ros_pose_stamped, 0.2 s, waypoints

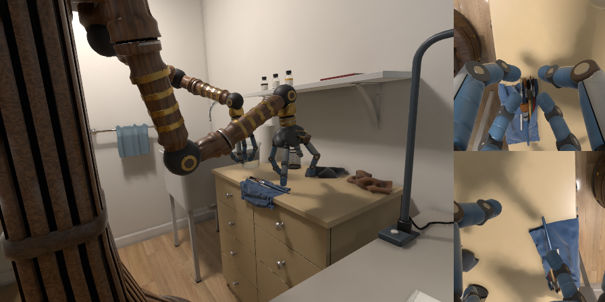R 629 -168 244, 14 1 -99, -51 85 -7, 94, tips 0 -63 179, 146 0 157, 0 50 179, -143 0 160. L 612 148 245, 10 0 -99, 71 70 7, 40, tips 0 30 179, 30 0 179, 0 -30 179, -30 0 178. Base. Camera 0 -781 494, 48 86 -18, 86 -50 -7
right_pose: {position: {x: 0.6294, y: -0.1684, z: 0.2441}, orientation: {x: -0.269, y: 0.961, z: -0.016, w: 0.070}}
right_gripper: {position: 0.0937}
right_thumb: {thumb_x: 0.0000, thumb_y: -0.0631, thumb_z: 0.1793}
right_index: {index_x: 0.1464, index_y: -0.0001, index_z: 0.1573}
right_middle: {middle_x: 0.0001, middle_y: 0.0502, middle_z: 0.1793}
right_ring: {ring_x: -0.1431, ring_y: -0.0001, ring_z: 0.1602}
left_pose: {position: {x: 0.6124, y: 0.1484, z: 0.2452}, orientation: {x: 0.385, y: 0.922, z: 0.017, w: 0.047}}
left_gripper: {position: 0.0402}
left_thumb: {thumb_x: 0.0000, thumb_y: 0.0302, thumb_z: 0.1793}
left_index: {index_x: 0.0296, index_y: -0.0001, index_z: 0.1787}
left_middle: {middle_x: -0.0004, middle_y: -0.0297, middle_z: 0.1787}
left_ring: {ring_x: -0.0297, ring_y: -0.0003, ring_z: 0.1784}
base: {forward: 0.0000, left: 0.0000, turn_left: 0.000}

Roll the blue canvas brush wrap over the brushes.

right_pose: {position: {x: 0.6302, y: -0.1631, z: 0.2434}, orientation: {x: -0.248, y: 0.966, z: -0.016, w: 0.065}}
right_gripper: {position: 0.0716}
right_thumb: {thumb_x: 0.0000, thumb_y: -0.0506, thumb_z: 0.1793}
right_index: {index_x: 0.1457, index_y: -0.0001, index_z: 0.1577}
right_middle: {middle_x: 0.0001, middle_y: 0.0372, middle_z: 0.1793}
right_ring: {ring_x: -0.1458, ring_y: -0.0001, ring_z: 0.1573}
left_pose: {position: {x: 0.6125, y: 0.1484, z: 0.2452}, orientation: {x: 0.385, y: 0.922, z: 0.017, w: 0.047}}
left_gripper: {position: 0.0405}
left_thumb: {thumb_x: 0.0000, thumb_y: 0.0305, thumb_z: 0.1789}
left_index: {index_x: 0.0301, index_y: 0.0004, index_z: 0.1786}
left_middle: {middle_x: -0.0004, middle_y: -0.0291, middle_z: 0.1788}
left_ring: {ring_x: -0.0299, ring_y: -0.0002, ring_z: 0.1783}
base: {forward: 0.0002, left: -0.0001, turn_left: 0.000}
